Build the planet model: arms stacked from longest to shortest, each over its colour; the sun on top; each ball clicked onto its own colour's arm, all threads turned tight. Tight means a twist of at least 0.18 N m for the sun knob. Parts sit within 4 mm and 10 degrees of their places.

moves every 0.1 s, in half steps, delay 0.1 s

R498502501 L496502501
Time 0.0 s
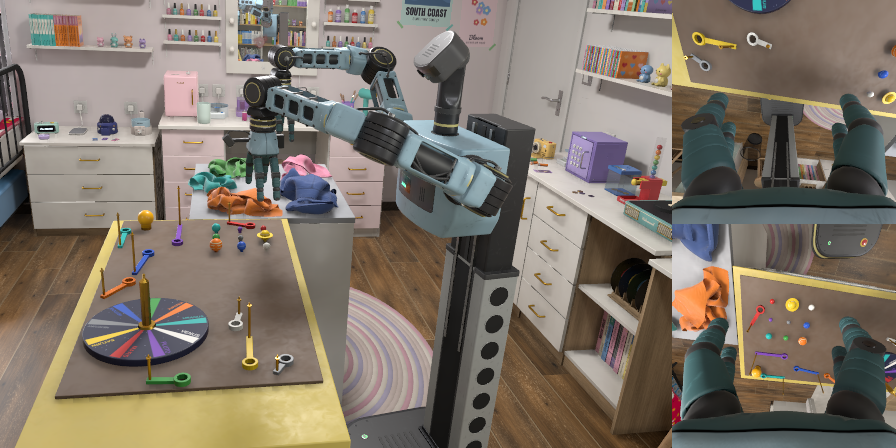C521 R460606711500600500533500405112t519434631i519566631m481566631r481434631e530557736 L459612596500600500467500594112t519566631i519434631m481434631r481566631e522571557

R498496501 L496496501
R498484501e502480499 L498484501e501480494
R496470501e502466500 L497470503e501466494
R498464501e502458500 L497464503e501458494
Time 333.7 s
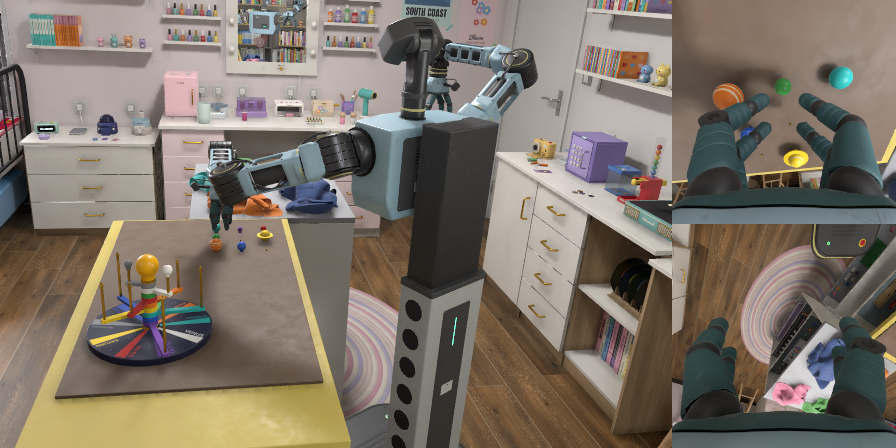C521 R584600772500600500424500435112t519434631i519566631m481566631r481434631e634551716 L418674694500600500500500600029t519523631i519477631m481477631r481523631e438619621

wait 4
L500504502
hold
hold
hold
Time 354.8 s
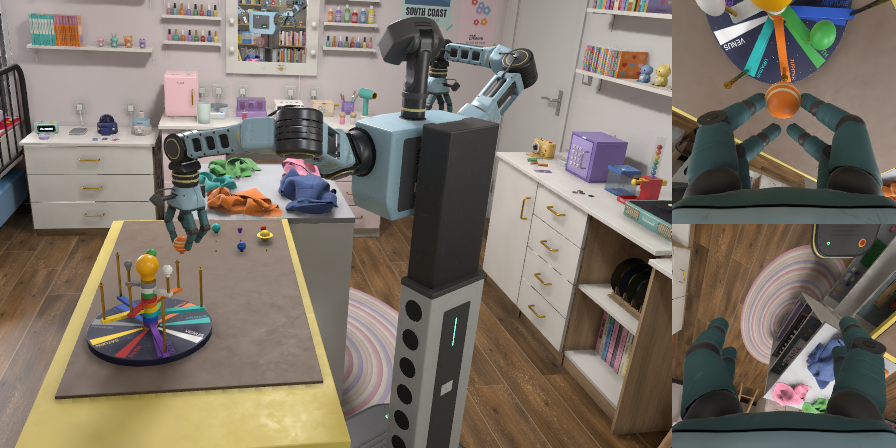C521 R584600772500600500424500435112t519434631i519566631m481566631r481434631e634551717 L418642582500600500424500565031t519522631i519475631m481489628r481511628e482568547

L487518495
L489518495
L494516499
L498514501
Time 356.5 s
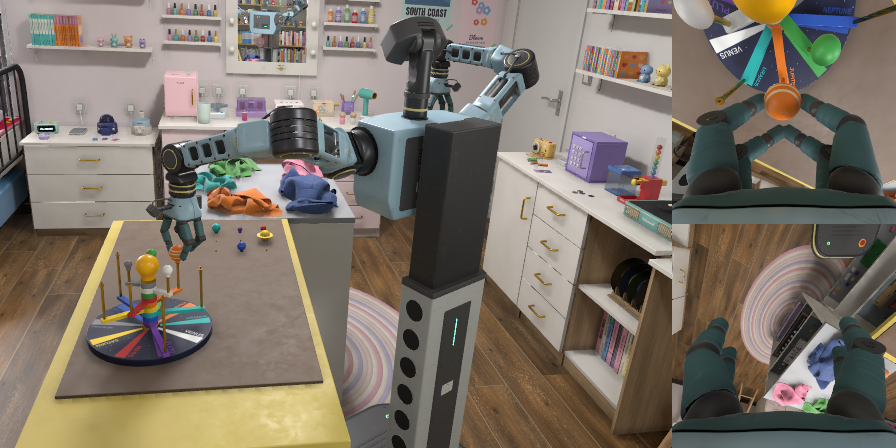C521 R585600772500600500424500435112t519434631i519566631m481566631r481434631e633551717 L416648580498600498424500565027t519520629i519477630m481495625r481505625e479569548

hold
L499522504
L500512502
L499504504
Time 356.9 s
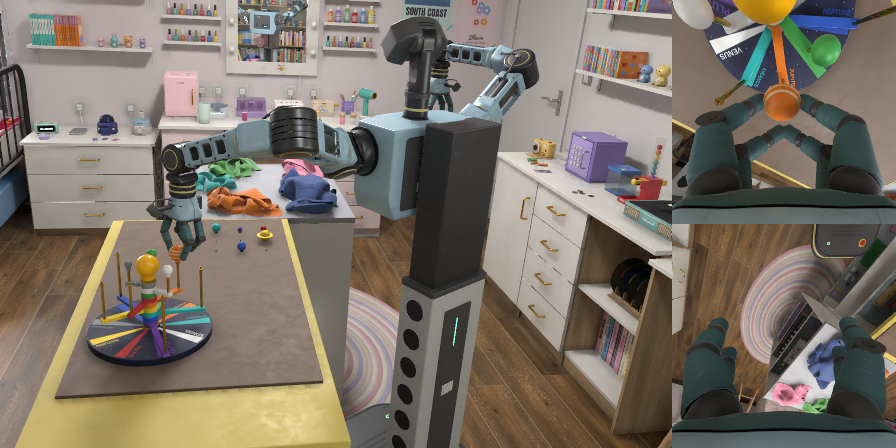C521 R584600772500600500424500435112t519434631i519566631m481566631r481434631e633551717 L416648580498600498424500565027t519520629i519476630m481495625r481505625e479569548

L499498504
L501498504
L501498504502500499500
L501500504
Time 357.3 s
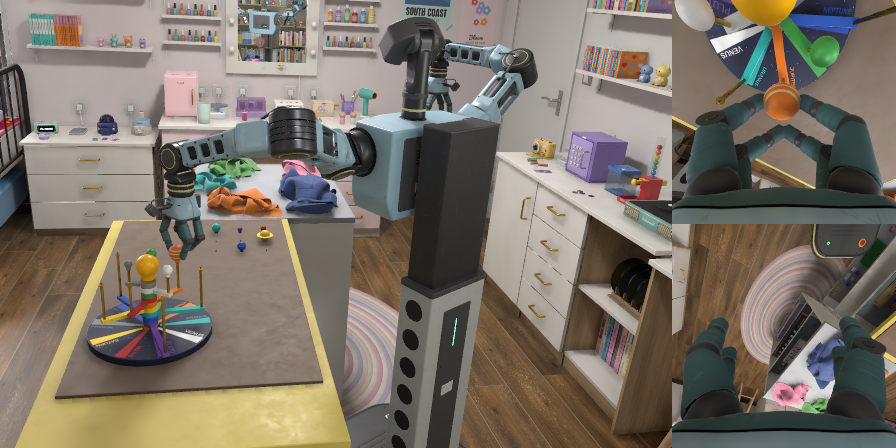C521 R584600772500600500424500435112t519434631i519566631m481566631r481434631e634551717 L415647580500600499424501565028t518520629i519476630m481495625r481505625e479569548

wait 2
Lt500483494i500529489m500515491r500484491
Lt500499500i500499500m500499500r500499500
Lt500502500i500498500m500498500r500502500
Lt500504500i500496500m500496500r500504500
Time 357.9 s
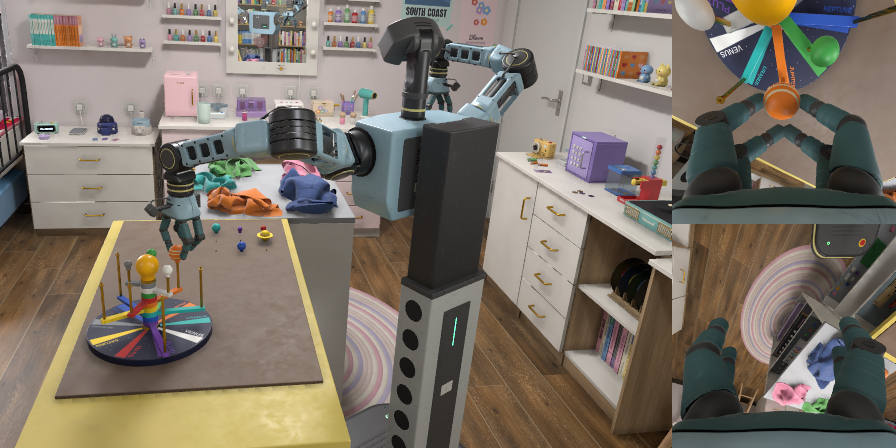C521 R584600772500600500424500435112t519434631i519566631m481566631r481434631e634551717 L415647580500600499424500565032t518522630i519473631m481493626r481507626e479568548

Lt500508500i500494500m500487502r500514502
Lt500509501i500493500m500483504r500517504
Lt500504501i500497500m500483504r500516504
Li500502500m500488503r500512503
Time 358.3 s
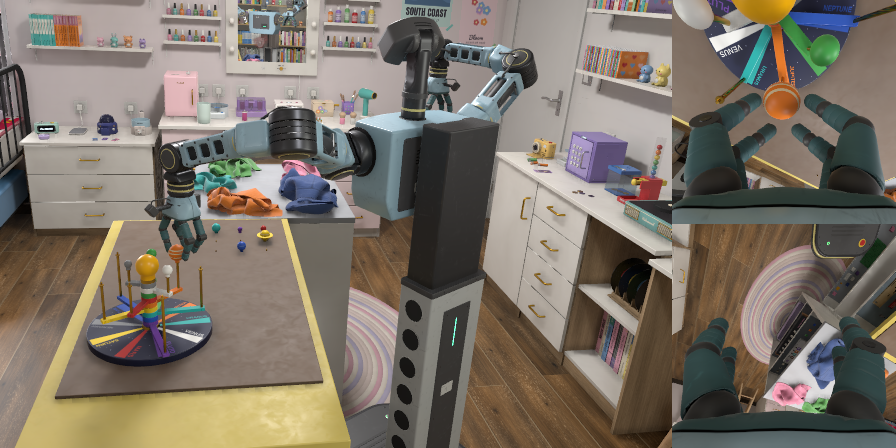C521 R584600772500600500424500435112t519434631i519566631m481566631r481434631e634551717 L415647580500600500424500565046t518530630i519468631m481479629r481522629e480569548

Lm500493502
Lm500496501
Lr500503500
Lr500502500
L501490504
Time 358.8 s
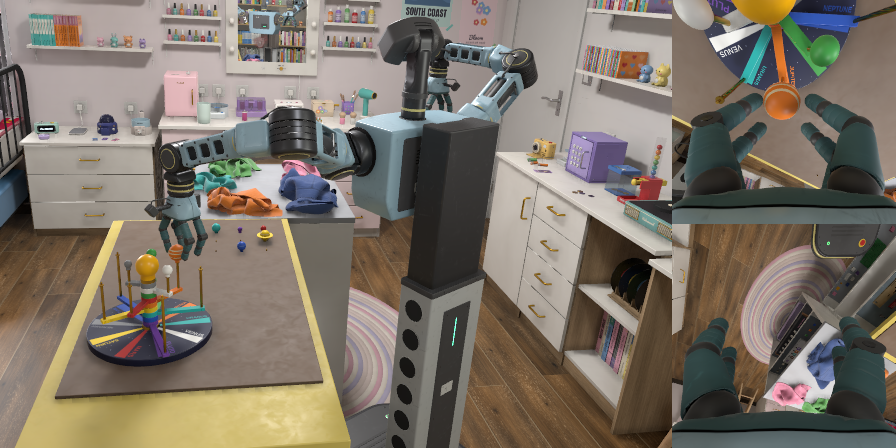C521 R584600772500600500424500435112t519434631i519566631m481566631r481434631e634551717 L415647580500600500424500565042t518529631i519470631m481472631r481529631e480569548

L501468504m500499500
L502442509500502500500e516498496
L504416516500508500500e517496496
L509420535500518500500r500499500e509500498
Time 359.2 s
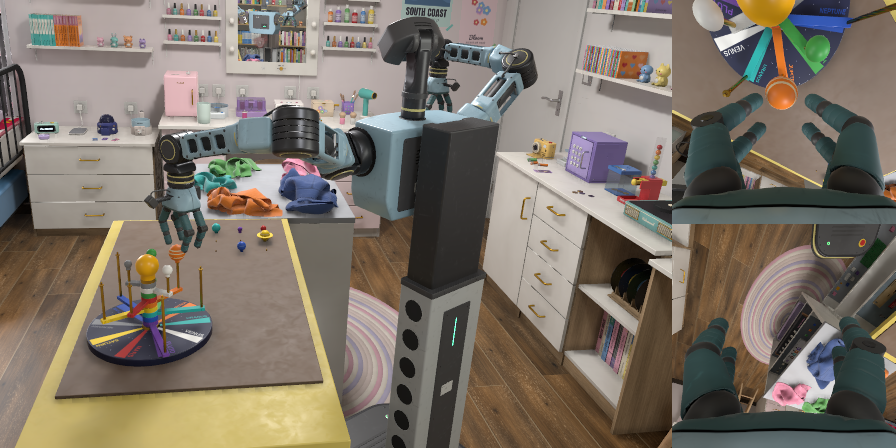C521 R584600772500600500424500435112t519434631i519566631m481566631r481434631e634551717 L416639581500600500425500566042t518529631i519471631m481471631r481529631e482568548

L515448564500534500500
L521490594500548498500t500498500i500503500m500503500r500497500
L527526620500558498500t500494499i500510498m500510498r500491498
L530550634500562498500t500498500i500504500m500504500r500496500
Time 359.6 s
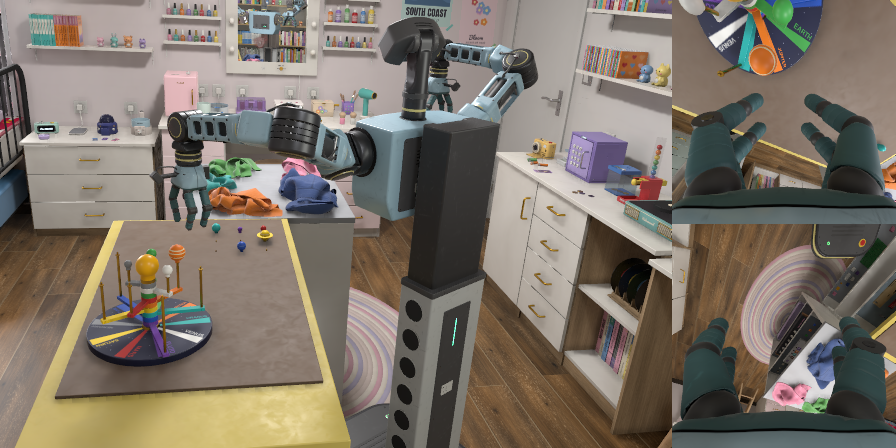C521 R584600772500600500424500435112t519434631i519566631m481566631r481434631e634551717 L419634595500600499444500583037t518527631i519473631m481474630r481526630e477569549

L532562638500562500500t500501501i500499501m500499501r500501501
L534564641500558500500t500502501i500497501
L536564641502554499500
L536566641502548499500t500499500m500499500r500501500
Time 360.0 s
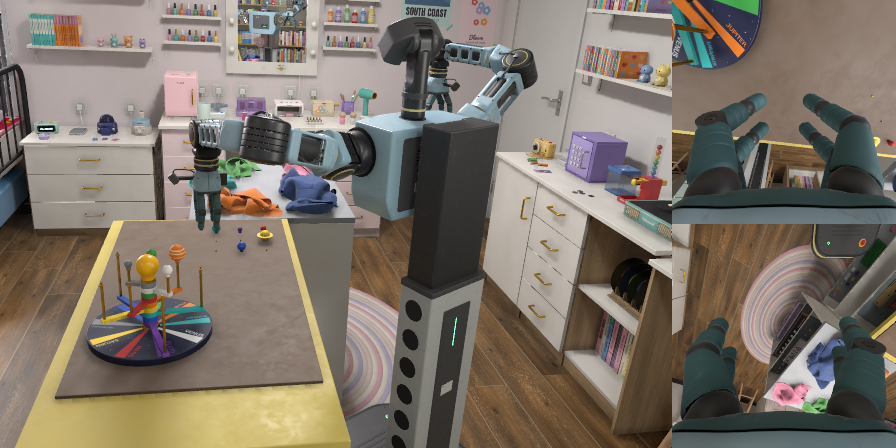C521 R584600772500600500424500435112t519434631i519566631m481566631r481434631e634551716 L425644619500600499477501597037t518527631i519474631m481473631r481527631e461576555

L535566643502544499500
L533566643502540500500i500501500m500501500r500499500
L533566643502534500500t500499500
L534568641502528500500t500497499i500504499m500504499r500496499
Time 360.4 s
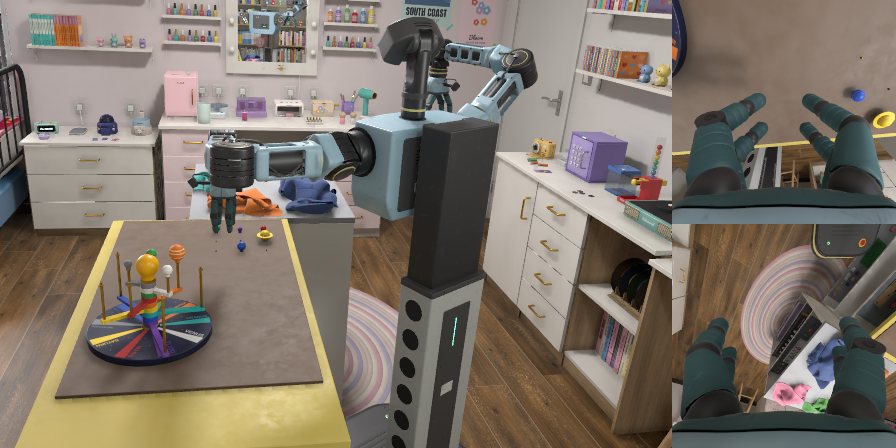C521 R584600772500600500424500435112t519434631i519566631m481566631r481434631e634551716 L431656643501600499502501600036t518526631i519474631m481474631r481526631e444596570

L536568641502524500500t500494499i500509498m500509498r500491498e456610617
L534566639502520500500t500499500i500500501m500501500r500499500e471594619
L533566630501516502500i500498501m500498501
L528562608501510502500t500503501m500496501r500504501
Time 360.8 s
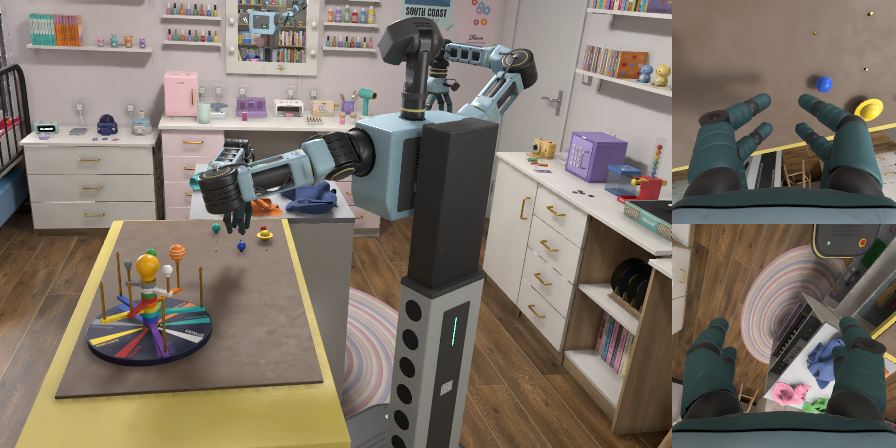C521 R584600772500600500424500435112t519434631i519566631m481566631r481434631e634551716 L437667666501600499515501599030t518524631i519477631m481477631r481523631e437615592

L521552580501506502500
L512536551t500501500
L506522526
L501512513
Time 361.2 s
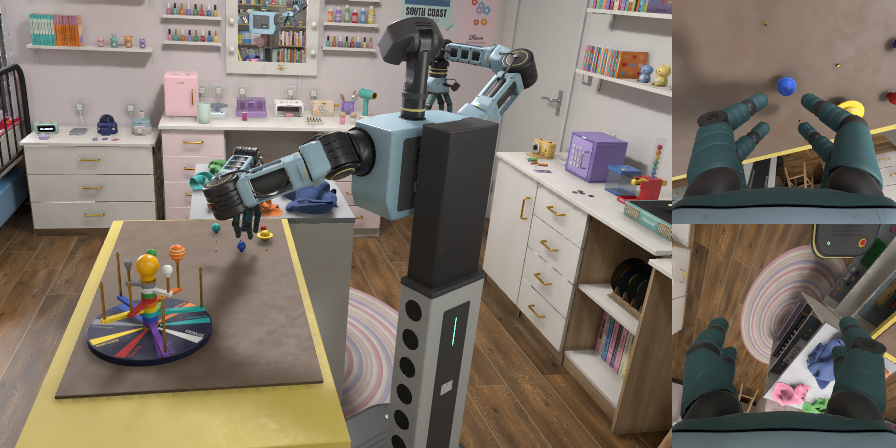C521 R584600772500600500424500435112t519434631i519566631m481566631r481434631e634551716 L440674677500600499518501598034t518525631i519476631m481475631r481525631e438621603

hold
hold
hold
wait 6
L500516500500502500500
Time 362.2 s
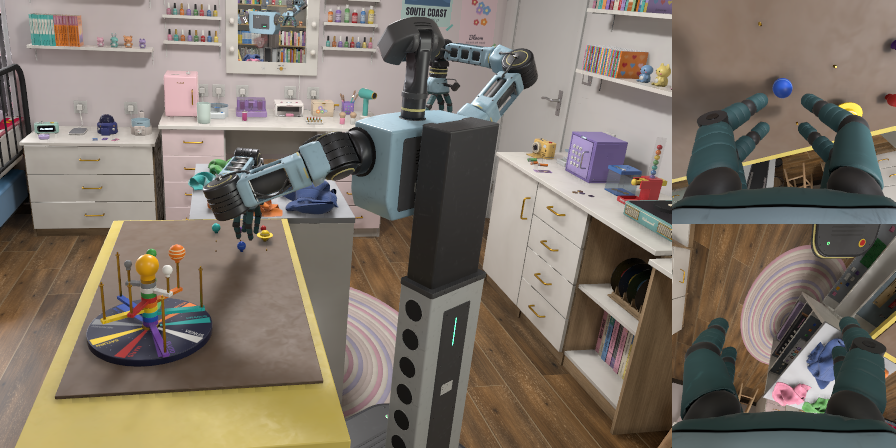C521 R584600772500600500424500435112t519434631i519566631m481566631r481434631e634551716 L440674677500600500518500598034t518525631i519475631m481475631r481525631e438622603

L500528498
L500542498
L500546500500502500500
L500542502
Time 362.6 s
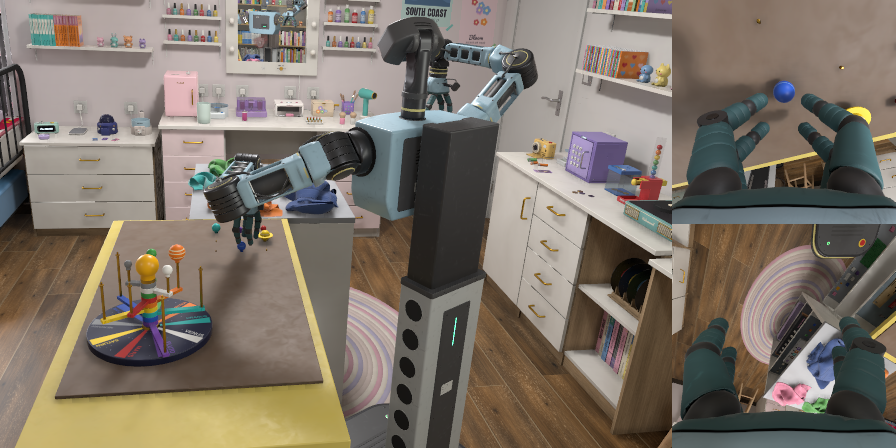C521 R584600772500600500424500435112t519434631i519566631m481566631r481434631e634551716 L440680677500600500519500598034t518525631i519475631m481475631r481525631e439623602

L501532502
L500518502
L501510502
hold
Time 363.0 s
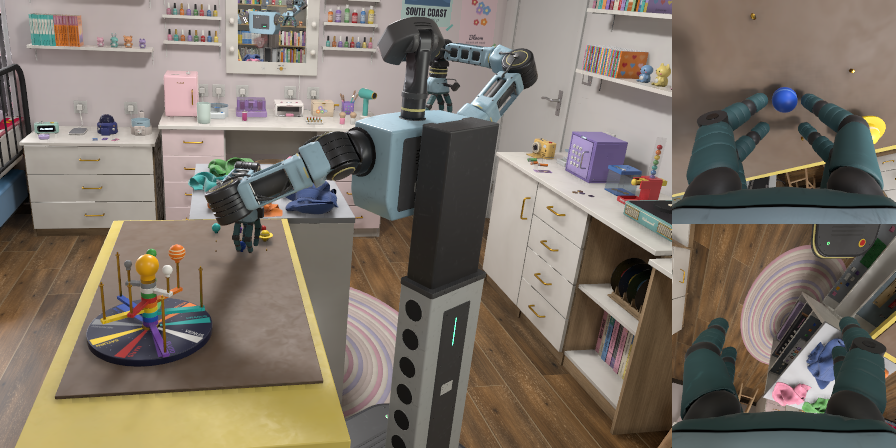C521 R584600772500600500424500435112t519434631i519566631m481566631r481434631e634551716 L440684677500600500519500598034t518525631i519475631m481475631r481525631e439624602

hold
L499502504
hold
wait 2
Lt500494500i500506500m500506500r500494500
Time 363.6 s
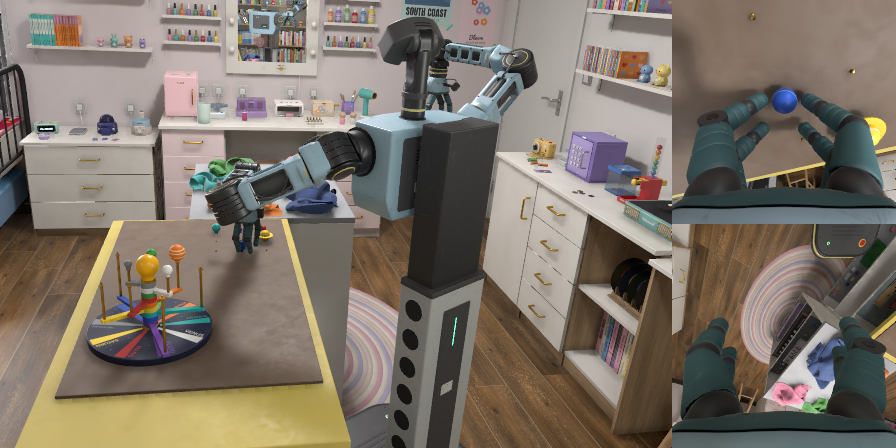C521 R584600772500600500424500435112t519434631i519566631m481566631r481434631e634551716 L440684677500600500519500598034t518525631i519475631m481475631r481525631e439624602

Lt500488500i500512500m500512500r500488500
Lt500488500i500512500m500512500r500488500
Lt500499499i500503499m500502499r500497499
Lt500497498i500508497m500503498r500497498
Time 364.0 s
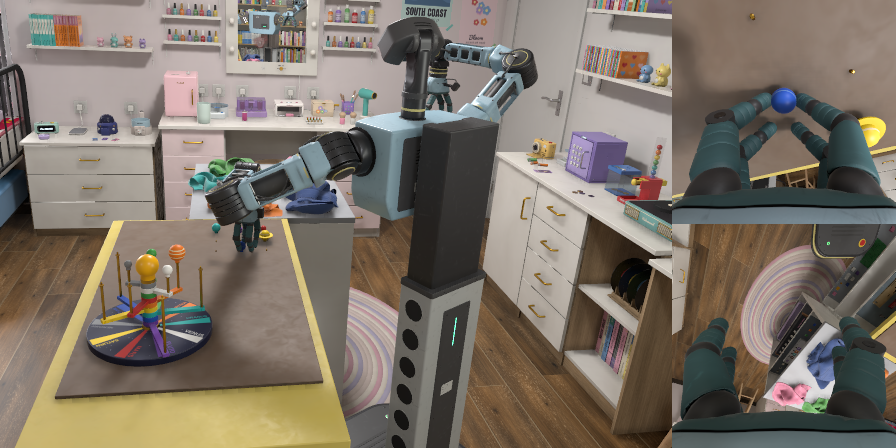C521 R584600772500600500424500435112t519434631i519566631m481566631r481434631e634551716 L440684677500600500519500598022t518518632i519481633m481485631r481515631e439624602

Lt500494496i500513494m500506496r500494496
Li500511495
Lt500491498i500513496m500507498r500493498
Li500512496
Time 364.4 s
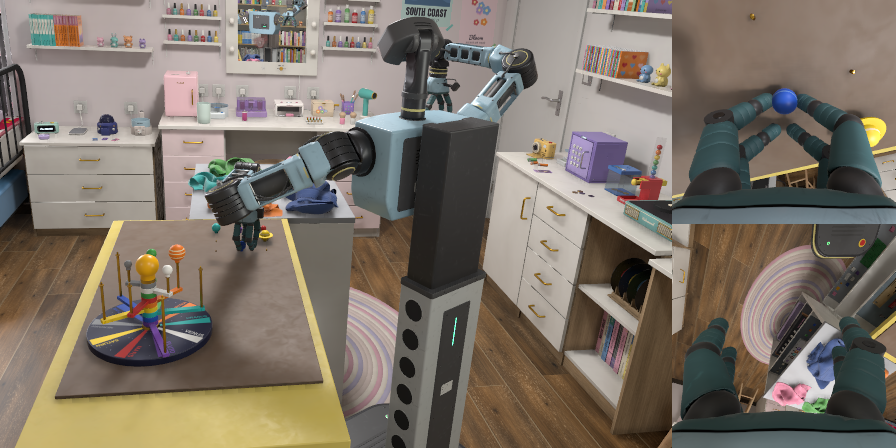C521 R584600772500600500424500435112t519434631i519566631m481566631r481434631e634551716 L440684677500600500519500598020t518519630i519482631m481491628r481509628e439624602

hold
Li500513496r500499500
hold
L501498502
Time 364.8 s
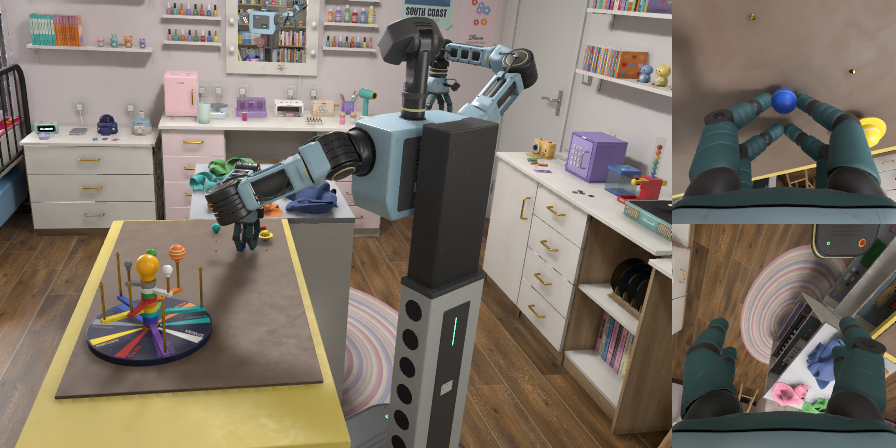C521 R584600772500600500424500435112t519434631i519566631m481566631r481434631e634551716 L440684677500600500519500598020t518518631i519481631m481492628r481507628e439624602

L500482502
L498458500
L488430491500498500500
L473410477500496500500
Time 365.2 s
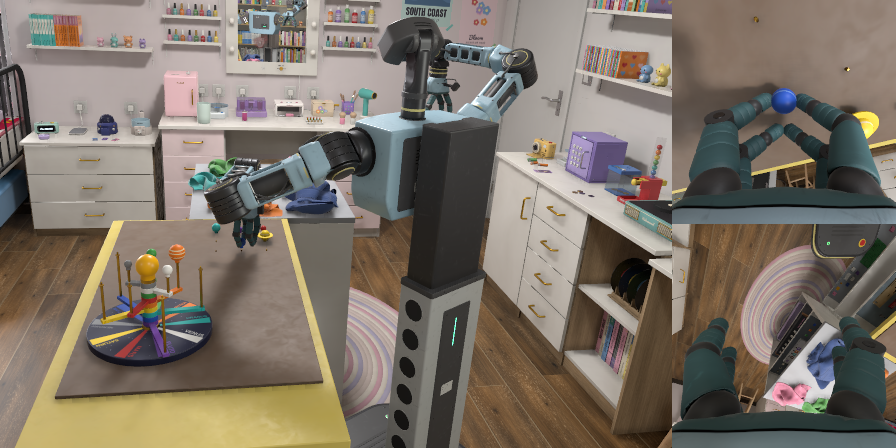C521 R584600772500600500424500435112t519434631i519566631m481566631r481434631e634551716 L439678676500600500519500598020t518518631i519481631m481493628r481507628e438622601

L449414450498492500500
L426430425498488500500
L413448405498482500500
L407456396498476500500
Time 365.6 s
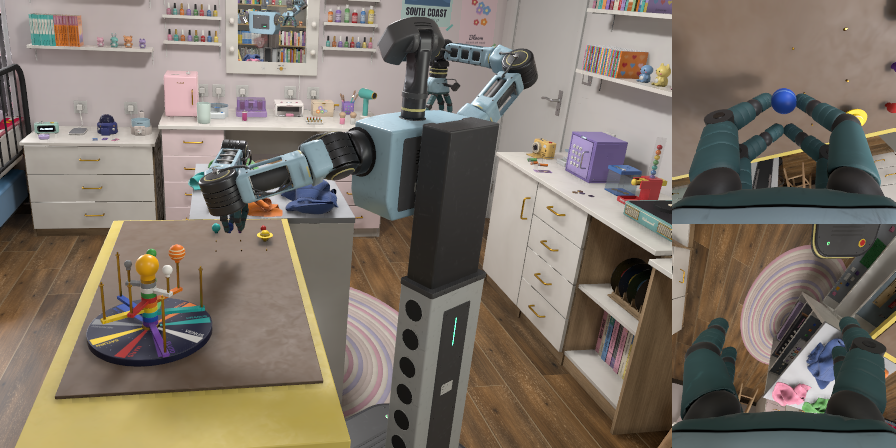C521 R584600772500600500424500435112t519434631i519566631m481566631r481434631e634551716 L428664664500600500512500599020t518518631i519481631m481493628r481507628e437613590

L409460390498470500500
L409462388498464500500
L414464387500458500500
L416464385500454500500
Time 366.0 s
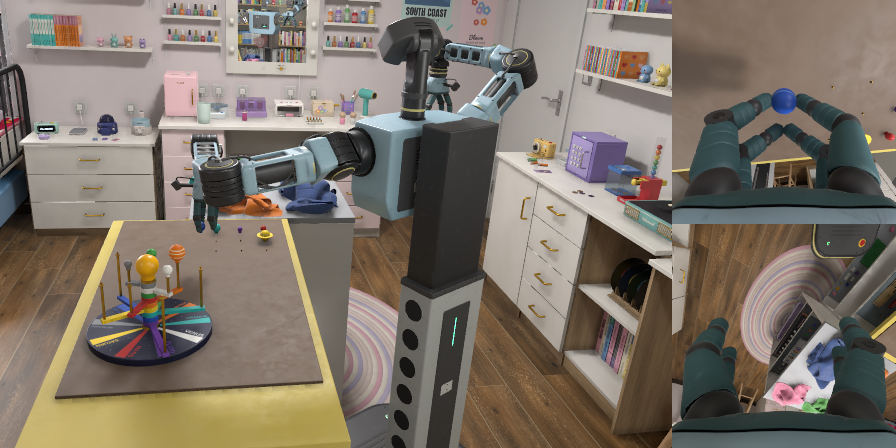C521 R584600772500600500424500435112t519434631i519566631m481566631r481434631e634551716 L412658644501600500491500600020t518518631i519481631m481493628r481507628e441601575

L419464382498448501500
L422464379498444501500
L426464378498438500500
L429464376498432500500
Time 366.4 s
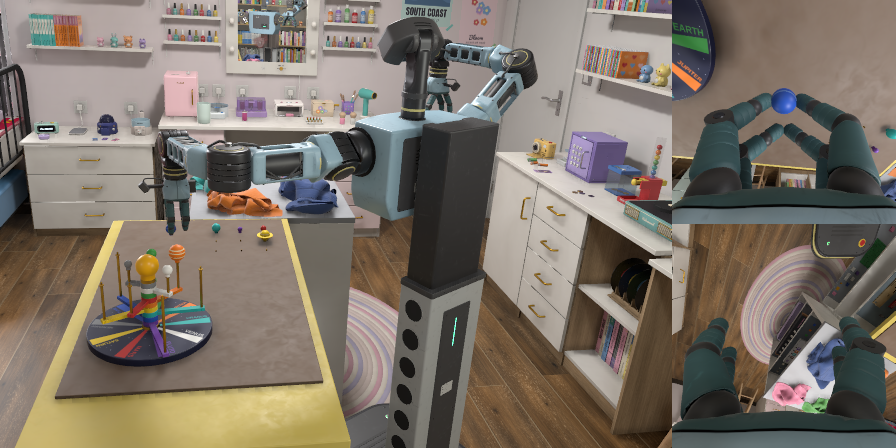C521 R584600772500600500424500435112t519434631i519566631m481566631r481434631e634551716 L397651623500600501459500591020t518518631i519481631m481493628r481507628e447591566

L433464373498426500500
L436464372498422501500
L441468377498422501500e519480484
L449472386498426501500e513490489
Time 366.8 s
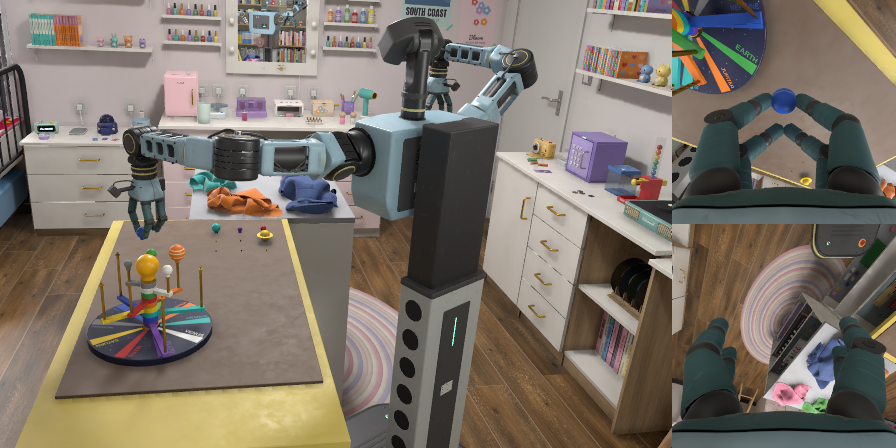C521 R584600772500600500424500435112t519434631i519566631m481566631r481434631e634551716 L386645600501600501422500563020t518518631i519481631m481493628r481507628e451585562

L463482412498440501500e506500493
L474490440498456500500e505500497
L487496470498474500500e500502500
L493500486
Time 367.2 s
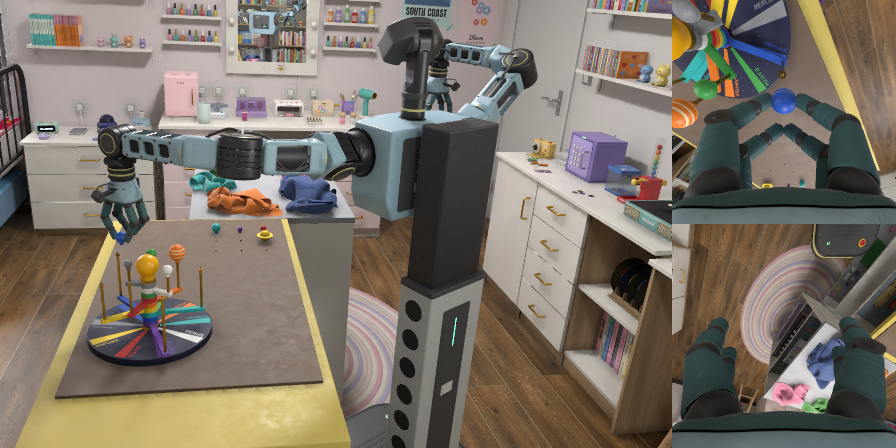C521 R584600772500600500424500435112t519434631i519566631m481566631r481434631e634551716 L380642586501600501407500537020t518518631i519481631m481493628r481507628e452584561

L499502498498496501500
hold
hold
hold
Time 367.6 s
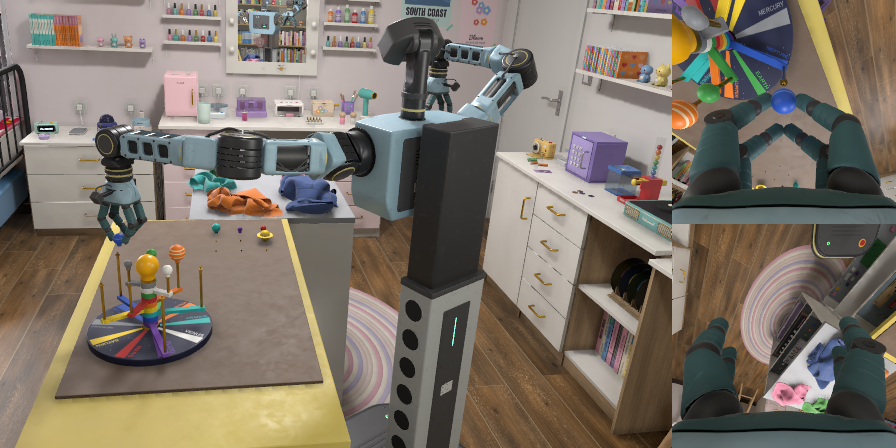C521 R584600772500600500424500435112t519434631i519566631m481566631r481434631e634551716 L380642586500600500406500535020t518518631i519481631m481493628r481507628e452584561

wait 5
L501498504
hold
hold
hold
